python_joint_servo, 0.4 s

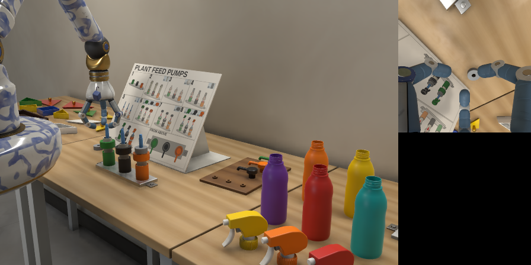R joints -36 44 -10 102 11 36 -93, 472 213 87, -2 -3 -100, -38 93 -2, 45, tips 0 -30 133, 26 15 133, -26 15 133. Torso joints 584. Base. Camera -228 -953 435, 67 69 -27, 72 -70 -1
arm.servo_j([-0.623, 0.764, -0.180, 1.785, 0.185, 0.635, -1.618])
arm.gripper.move(0.045)
arm.move_thumb(0.000, -0.030, 0.133)
arm.move_index(0.026, 0.015, 0.133)
arm.move_middle(-0.026, 0.015, 0.133)
torso.move(0.584)
base.move(0.000, 0.000, 0.000)

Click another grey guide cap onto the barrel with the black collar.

arm.servo_j([-0.629, 0.943, -0.101, 1.626, 0.158, 0.582, -1.679])
arm.move_index(0.027, 0.015, 0.133)
arm.move_middle(-0.026, 0.015, 0.132)
